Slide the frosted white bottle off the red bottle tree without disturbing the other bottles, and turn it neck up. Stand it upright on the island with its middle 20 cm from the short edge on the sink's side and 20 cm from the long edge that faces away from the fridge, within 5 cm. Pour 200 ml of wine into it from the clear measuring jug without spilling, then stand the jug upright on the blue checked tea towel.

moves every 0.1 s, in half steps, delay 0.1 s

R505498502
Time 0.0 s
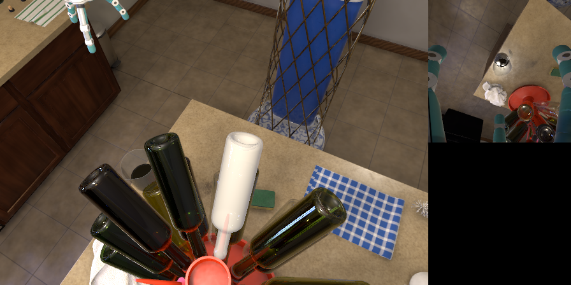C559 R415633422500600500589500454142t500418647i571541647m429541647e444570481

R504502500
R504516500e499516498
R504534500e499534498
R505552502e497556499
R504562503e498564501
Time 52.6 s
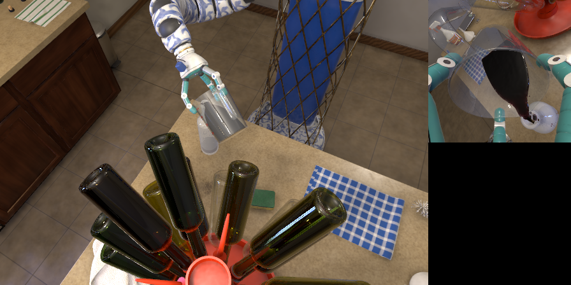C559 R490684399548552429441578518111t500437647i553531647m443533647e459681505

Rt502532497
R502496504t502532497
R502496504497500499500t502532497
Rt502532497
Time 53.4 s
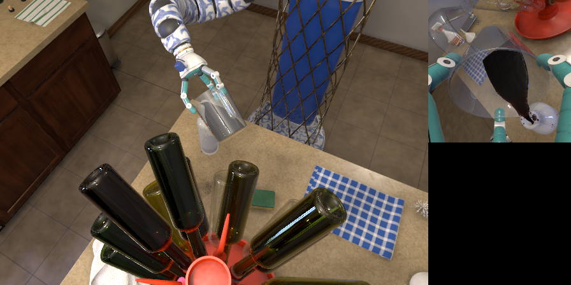C559 R489683399548551429442579517111t500437647i552531647m443533647e459682506

Rt502532497i456472489
Rt502532497
Rt502532497
Rt502532497
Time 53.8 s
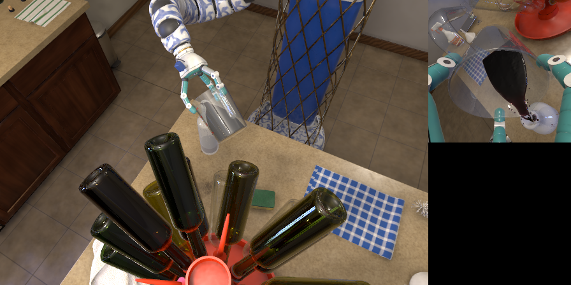C559 R489683399548551429442579517111t500437647i552531647m443533647e459682506

Rt502532497
R504496503497500499500t502532497m538480497
Rt502532497
R504496503496500497500t502532497
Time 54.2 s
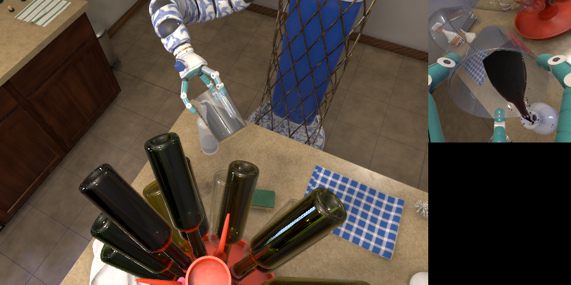C559 R489683399548551429442579517111t500437647i552531647m443533647e459682506

Rt502532497
Rt502532497
R504496503497500499500t502532497
Rt502532497
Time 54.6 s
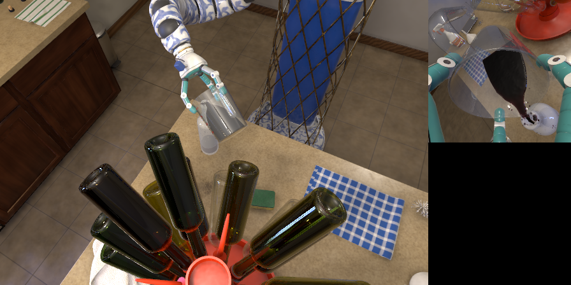C559 R489683399549550428442580516111t500437647i552531647m443533647e460683506

R502496504497500499500t502532497
R502496504496500497500t502532497i457471490
Rt502532497i457471489
Rt502532497
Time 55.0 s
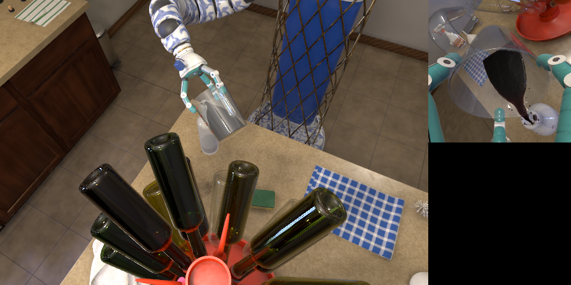C559 R489683400549549428443580515111t500437647i552531647m443533647e460683507

R503498501497500499500t502532497
Rt502532497
R504496503497500499500t502532497
R502496504496500497500t502532497
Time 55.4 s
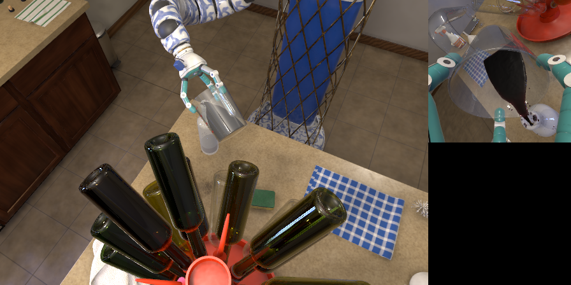C559 R489683400549548427443581515111t500437647i553531647m443533647e460684507

Rt502532497
Rt502532497
R504496503497500499500t502532497
Rt502532497
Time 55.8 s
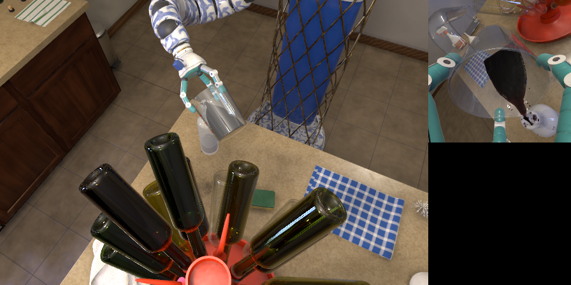C559 R489683400550547427444582514111t500437647i553531647m443533647e460685507

R504496503496500500500t502532497
Rt502532497
R504496503496500497500t502532497
R503496501496500497500t502532497
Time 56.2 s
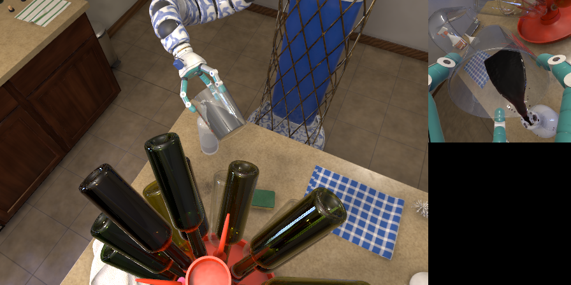C559 R489683400550546426444582513111t500437647i553531647m443533647e460685508

R501496502t502532497
Rt502532497
R502496504496500497500t502532497
Rt502532497
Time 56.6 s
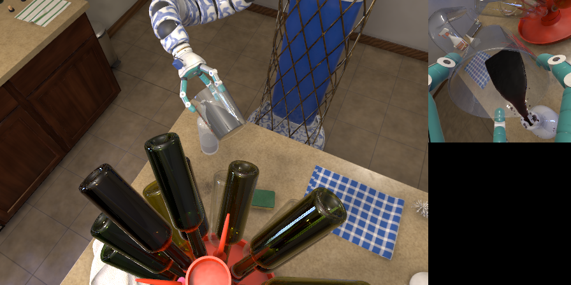C559 R489683400550545426445582512111t500437647i553531647m443533647e460686508

Rt502532497
R504496503497500499500t502532497
R504496503497500499500t502532497
Rt502532497
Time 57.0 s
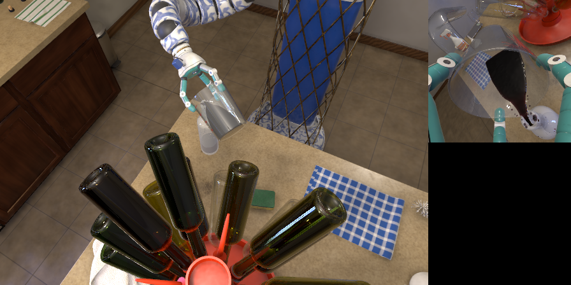C559 R489683400551544426445583511111t500437647i553531647m443533647e460687509

R504496503496500497500t502532497
Rt502532497
R501498502496500497500t502532497
R501498502t502532497
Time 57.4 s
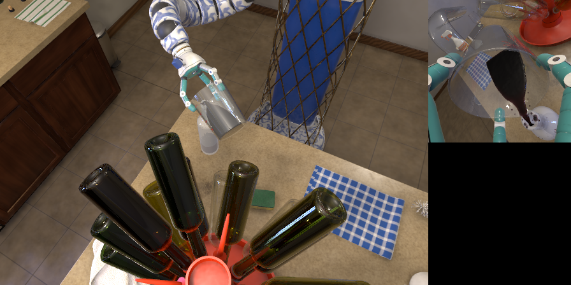C559 R489682400551542425446584510111t500437647i553531647m443533647e460688509

R501498502497500499500t502532497
R504496503496500500500t502532497
R504496503t502532497
R504496503496500497500t502532497
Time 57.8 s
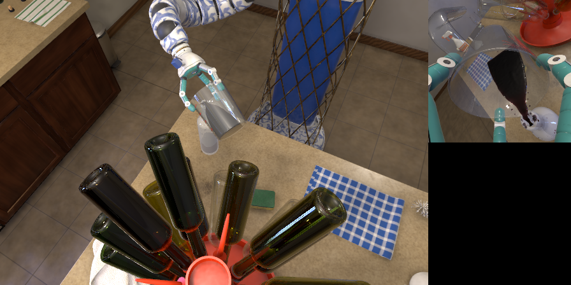C559 R488682401551541425446584509111t500437647i553531647m443533647e461688509

R504496503496500497500t502532497
Rt502532497
Rt502532497
R503498501504500503500t502532497
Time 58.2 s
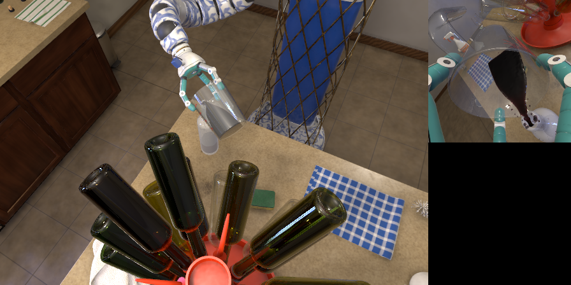C559 R488682401552540424447585508111t500437647i553531647m443533647e461689510

R505500497507500506500t502532497
R508502494513500509500t502532497
R509502491519500511500t502532497
R511500490522500514500t502532497
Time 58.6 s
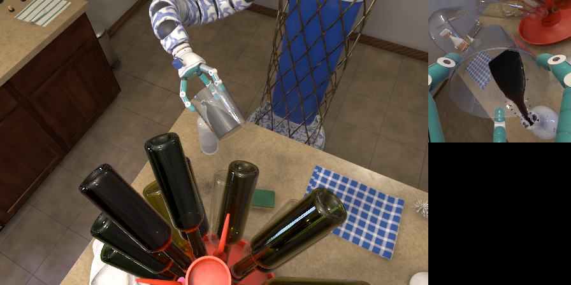C559 R489683400550545426445582512111t500437647i553531647m443533647e460687509

R512500488525500515500t502532497e488434461
R513500485526500517500t502532497e494434454
R515500484524500517500t502532497i457471490
R515498484523500516500t502532497
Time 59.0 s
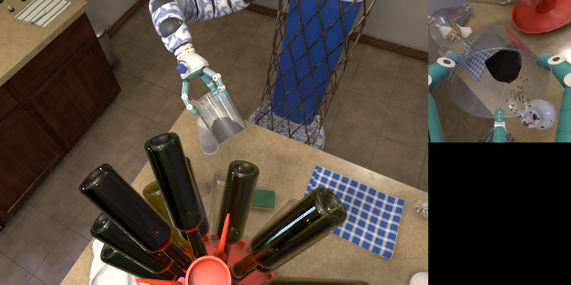C559 R490684398546559433438575523111t500437647i553531647m443533647e459678503

R515492484519500513500t502532497
R513484485516500510500t502532497
R512484488511500508500t502532497
Rt502532497
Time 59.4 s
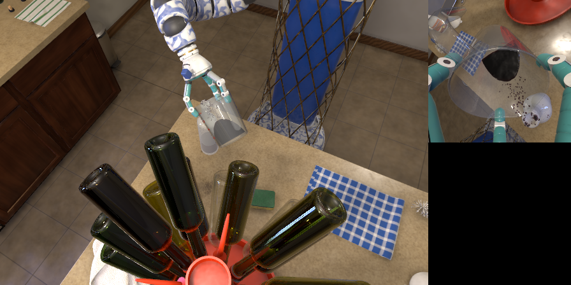C559 R491683396542569441433567531111t500437647i553530647m443533647e460670495

Rt502532497
Rt502532497
Rt502532497
Rt502532497
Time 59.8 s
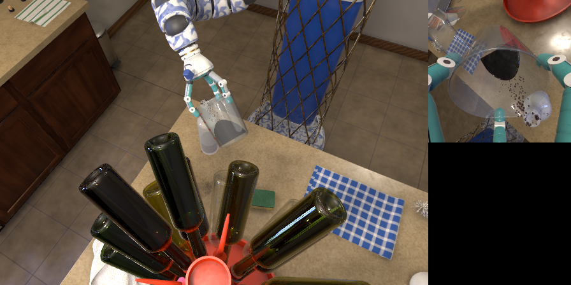C559 R492683395540571442432566532111t500437647i553530647m443533647e460667492

R504496500500500500500t502532497
Rt502532497
Rt502532497
Rt502532497
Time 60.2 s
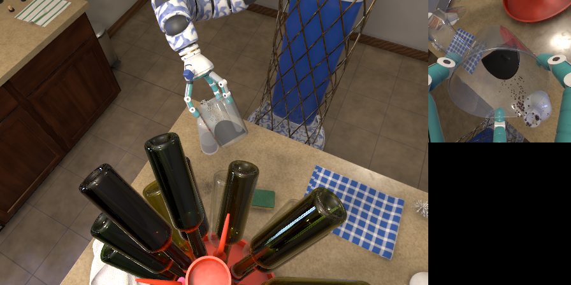C559 R492683395540571442432565533111t500437647i553530647m443533647e460667492

Rt502532497
Rt502532497e501490506
Rt502532497
Rt502532497e502480513
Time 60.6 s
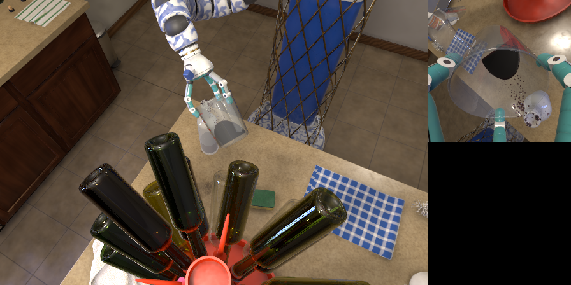C559 R492683395540571442432565533111t500437647i553530647m443533647e460667492

Rt502532497
Rt502532497i456472490e504480514
R510488498499494503500t502532497e500486491
R521478488499486507500t502532497
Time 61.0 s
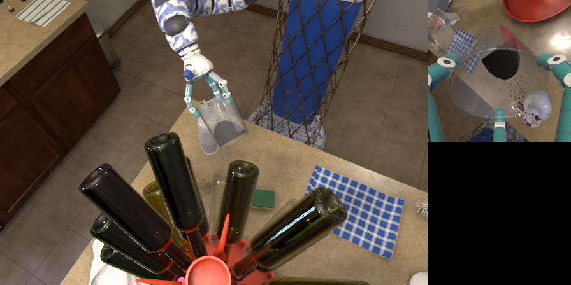C559 R492683395541571442432565532111t500437647i553531647m443533647e460664494

R544480468499474512500t502532497i457472490
R571496449501466515500t502532497
R597516434500460518500t502532497
R612532429500458518500t502532497
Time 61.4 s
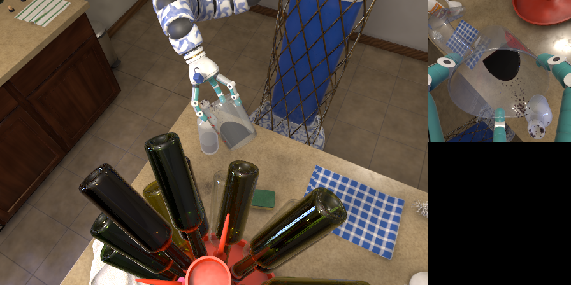C559 R499681389544574449424561522111t500437647i553531647m443533647e463662485

R619544428500458518500t502532497
R620550430500462518500t502532497
R618556431500464518500t502532497
R619558433500466518500t502532497
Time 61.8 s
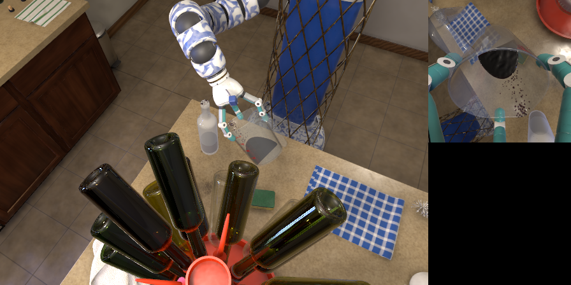C559 R517689378547578460415553504111t500437647i553531647m443533647e475665465

R619556433498466519500t502532497
R619556433498466519500t502532497
R617554434499468521500t502532497
R617552434499468521500t502532497i456472490
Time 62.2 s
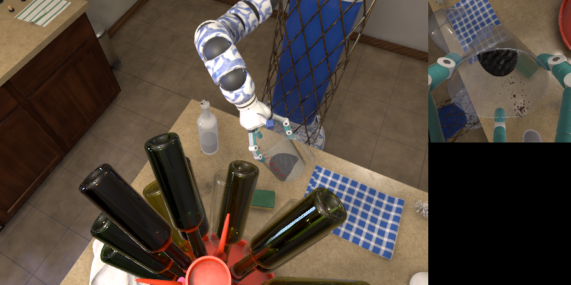C559 R535699367546583469411544487111t500437647i553531647m443533647e493669449

R618550435498468523500t502532497
R618550435498468523500t502532497
R623548437499466525500t502532497i457472490
R626546440499466527500t502532497
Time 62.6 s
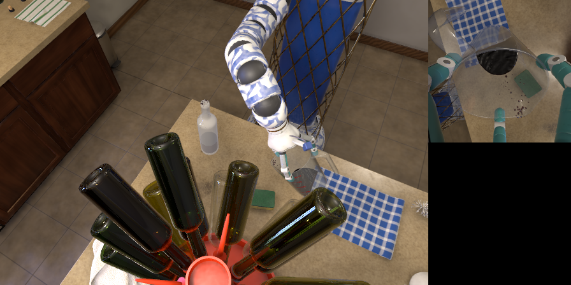C559 R554708356541588477411534470111t500437647i553531647m443533647e514670435

R630540447499464531500t502532497
R630536456500464533500t502532497
R626532467502464537500t502532497
R623526475504464536500t502532497
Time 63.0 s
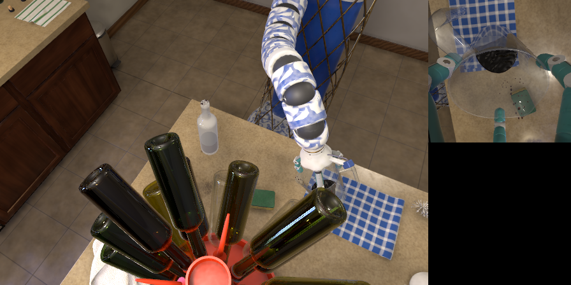C559 R574716348531594486415521452111t500437647i553530647m443533647e541666422

R617526485502464537500t502532497
R613524491502464537500t502532497
R605528497500466538500t502532497
R598530500500466538500t502532497
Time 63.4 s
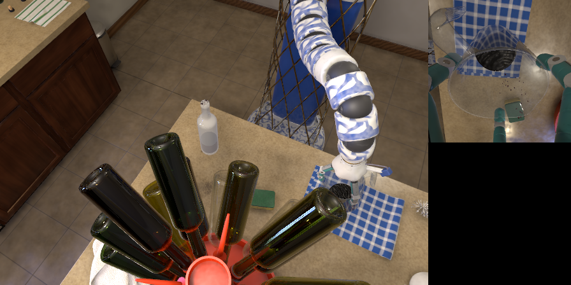C559 R590721345516598493422508438111t500437647i553530647m443533647e570658415

R586534504499468536500t502532497
R570540507498470534500t502532497
R552544506497472530500t502532497
R534552511497476526500t502532497
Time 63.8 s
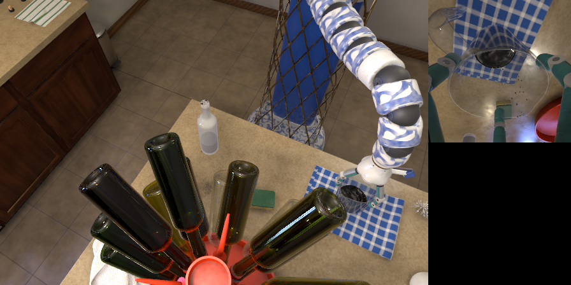C559 R606728345495600495436493423111t500437647i553530647m443533647e593651414

R518548505496482520500t502532497
R507548506t502532497
R499540503t502532497
R498534505t502532497e478518486
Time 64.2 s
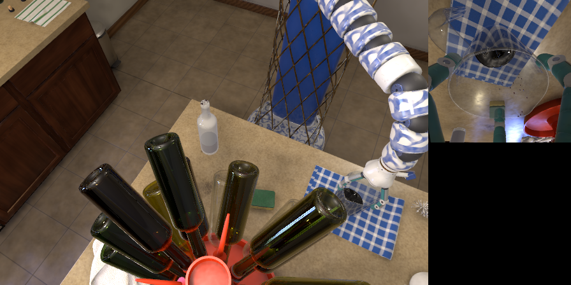C559 R609737346485599493445486418111t500437647i553530647m443533647e602649413

R498524505t502532497e471522490
R501516506t502532497e474518492
R501512506t502532497
R500504504499500498500t502532497
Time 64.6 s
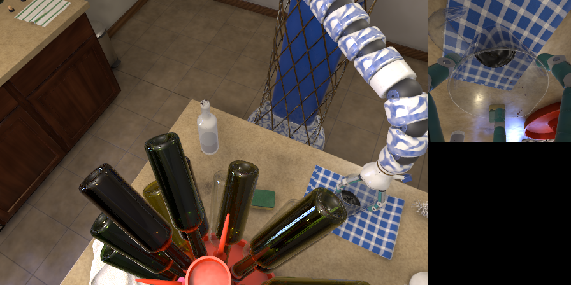C559 R609742346485599493445486417111t500437647i553530647m443533647e599651412

Rt502532497
R499498503t502532497
Rt502532497
Rt502532497
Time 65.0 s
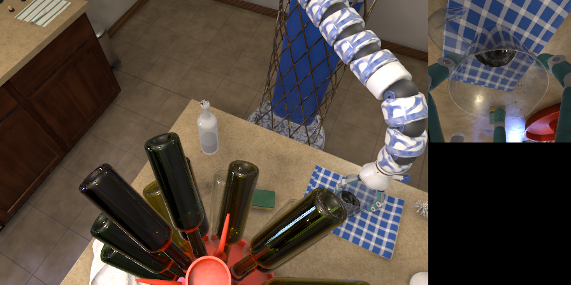C559 R609742347485599493445486418111t500437647i553530647m443533647e598655413

Rt502532497
Rt502532497
Rt502532497
R502496504500500500500t502532497
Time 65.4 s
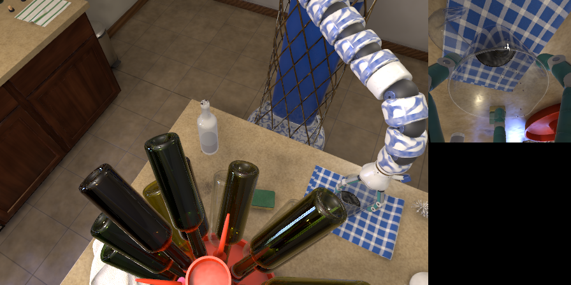C559 R609742347485599493445486418111t500437647i553530647m443533647e598654412

Rt502532497
Rt501529499i460474492m534482498
Rt501513500i481488499m515492501
Rt500499500i501500500m499500500
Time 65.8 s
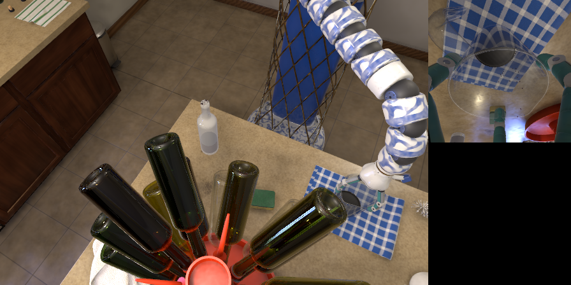C559 R609742347485599493445486418111t500436647i553530647m443533647e598654412

Rt500498500i502501500m498501500
Rt500496500i504502500m496503500
Rt500487499i511507500m489507500
R499498503t500484499i518511499m488508499
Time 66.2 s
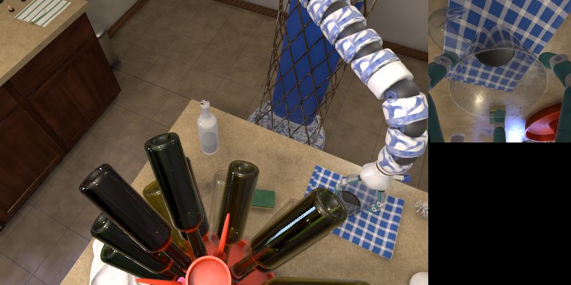C559 R609742347485599493445486418119t500432647i556532647m439535647e598654412

Rt500490500i513508499m492505499
Rt500495501
hold
Rt500499500
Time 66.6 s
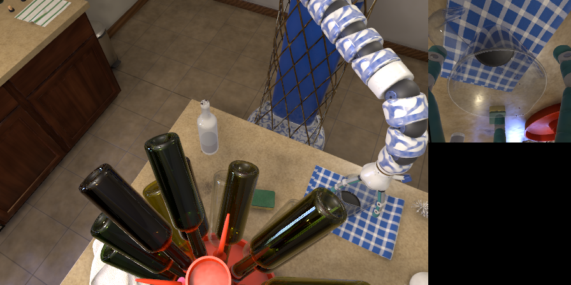C559 R609742346486599493445486418142t500418647i571541646m429541646e598653412

hold
hold
R499494503
R499490503e505492497
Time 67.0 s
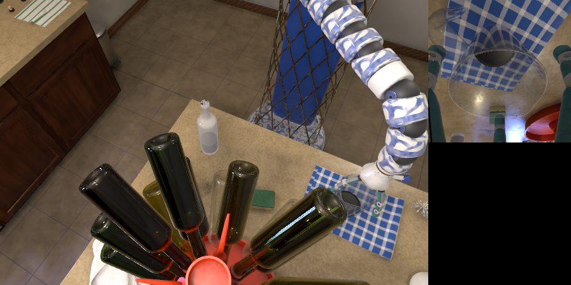C559 R609742346485599493445486418142t500418647i571541646m429541646e598653412

R500476500e509494500
R500460500e509502505
R498438501e499506507
R499422503e499498507
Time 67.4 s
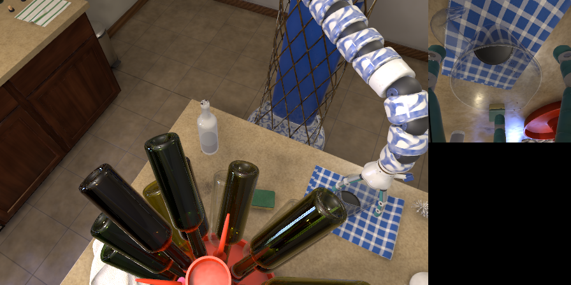C559 R609738346486599493445486418142t500418646i571541646m429541646e599653413

R501410502
R500410504
R500420504
R499432503
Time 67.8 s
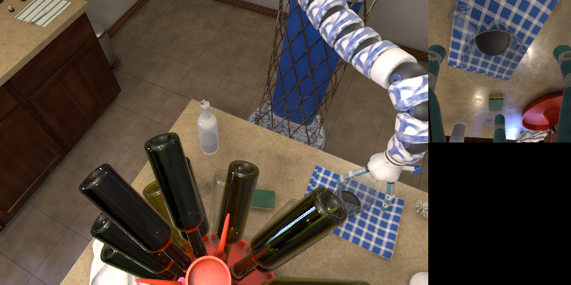C559 R609725346486599492445486418142t500418646i571541646m429541646e598653415

R499454503
hold
hold
hold
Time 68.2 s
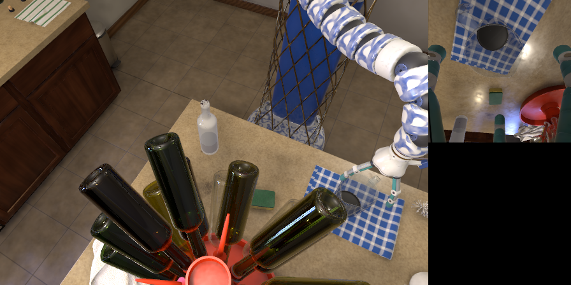C559 R609718346486599493445486418142t500418646i571541646m429541646e599649414

hold
hold
hold
R498498505
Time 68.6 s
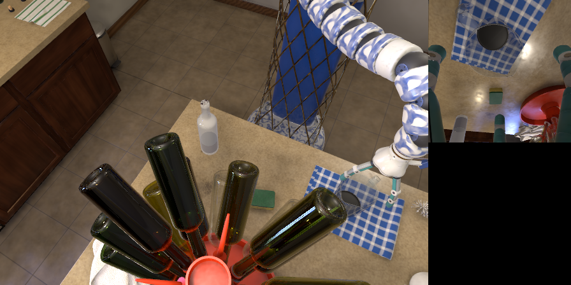C559 R609718346485599493445486418142t500418646i571541646m429541646e599649414

hold
hold
R499498503
hold
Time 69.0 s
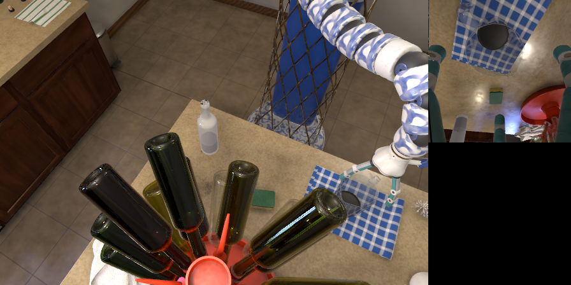C559 R608717346485599493445486418142t500418646i571541646m429541646e599649414

hold
R499498503
hold
hold
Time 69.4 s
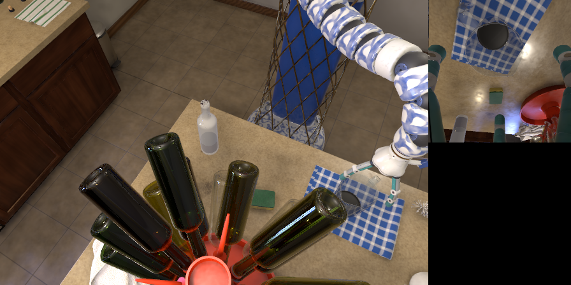C559 R608717346485599493445486418142t500418646i571541646m429541646e599649414

hold
hold
hold
hold
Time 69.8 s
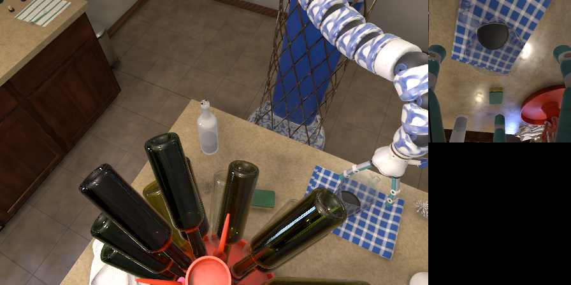C559 R608717346485599493445486418142t500418646i571541646m429541646e599649414

hold
hold
hold
hold
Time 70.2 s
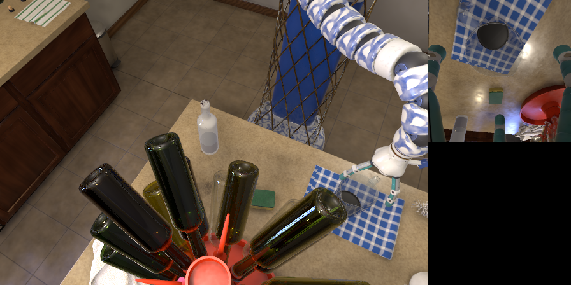C559 R608717346485599493445486418142t500418646i571541646m429541646e599649414

hold
hold
hold
hold
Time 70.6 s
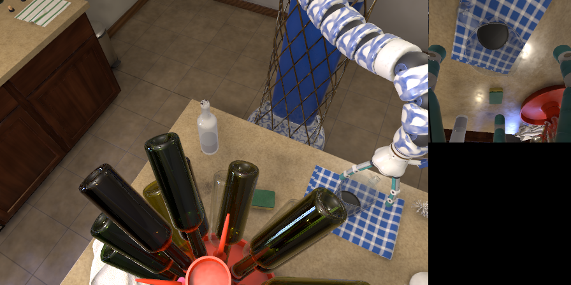C559 R608717346485599493445486418142t500418646i571541646m429541646e599649414

done
